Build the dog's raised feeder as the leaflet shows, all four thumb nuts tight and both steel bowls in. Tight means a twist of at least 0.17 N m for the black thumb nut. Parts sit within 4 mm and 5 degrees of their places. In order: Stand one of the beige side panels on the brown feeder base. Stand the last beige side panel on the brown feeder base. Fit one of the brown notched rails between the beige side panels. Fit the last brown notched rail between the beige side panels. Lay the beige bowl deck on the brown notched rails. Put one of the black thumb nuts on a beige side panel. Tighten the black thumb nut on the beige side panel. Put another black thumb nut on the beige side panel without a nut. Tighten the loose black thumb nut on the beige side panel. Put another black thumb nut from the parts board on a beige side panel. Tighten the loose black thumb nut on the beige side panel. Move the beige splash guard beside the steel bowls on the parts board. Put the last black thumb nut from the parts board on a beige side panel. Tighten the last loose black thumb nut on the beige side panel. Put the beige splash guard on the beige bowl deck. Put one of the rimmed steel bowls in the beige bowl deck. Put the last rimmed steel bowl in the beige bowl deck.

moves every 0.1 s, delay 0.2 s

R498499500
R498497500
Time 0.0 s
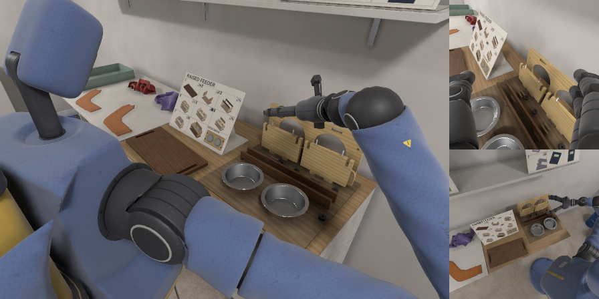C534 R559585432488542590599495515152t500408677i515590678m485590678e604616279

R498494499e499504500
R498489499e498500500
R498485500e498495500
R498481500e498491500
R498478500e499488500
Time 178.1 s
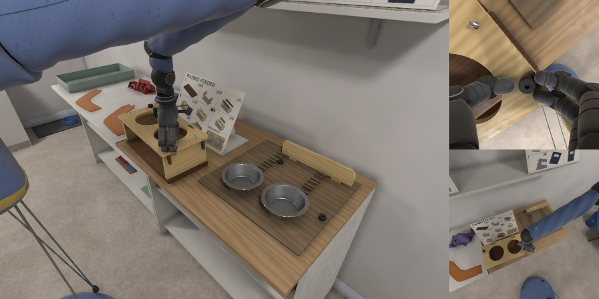C534 R452632452500600499505499400027t500475659i515524660m485524660e517495383

R497498499500451500500e498493501
R497498498500451501500
R497499498500451500500e498491500
R498499498500451500500
R497498499500451500500
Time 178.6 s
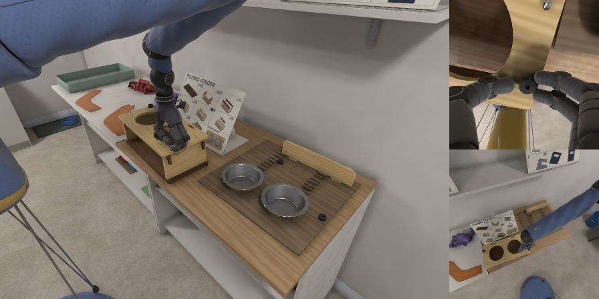C534 R452632452500600499581500442027t500475659i515524660m485524660e515491385

R498498498500451500500e498493500
R499499498500451500500
R499499498500451500500e498492500
R499499498500458500500t500505500i500495500m500495500
R499498499500472500500
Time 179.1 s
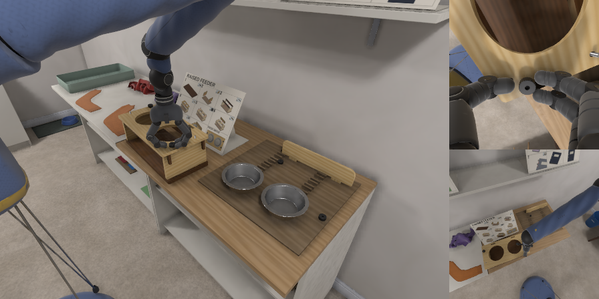C534 R451632451501600500596500528027t500475659i515524660m485524660e513486386

R499499499500486500500t500505500i500495500
R499498500500495500500t500503500i500495500m500499500
Rt500502500i500495500m500501500
Rt500503500i500500499
Rt500499500i500499500m500499500
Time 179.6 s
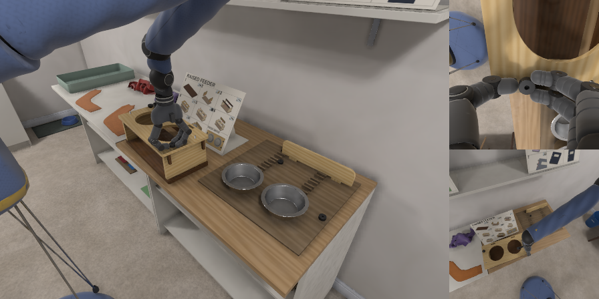C534 R452632451500600500580500560016t500480659i515518660m485520660e512484386

Rt500500499i500498499m500498499
R499499500500502500500t500501498i500497499m500497499
R498499500500518500500e510520491
R498499500500537500500t500502499i500497499m500497499
R498499500500547500500t500502499i500497499
R498499501500549499500t500502499m500496499
R498499501500549499500t500503499i500497499
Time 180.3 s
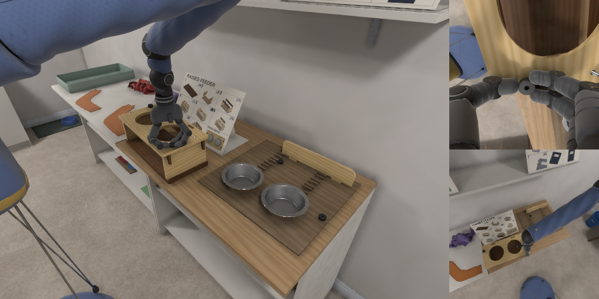C534 R451632451500600500593500537014t500481657i515516660m485520660e515489384

R498499501500549500500t500504498i500496498m500495498e504510496
R498499501500550500500
R499498501500549500500
R499499501500549499500t500503499e504509497
R499499500500549499500
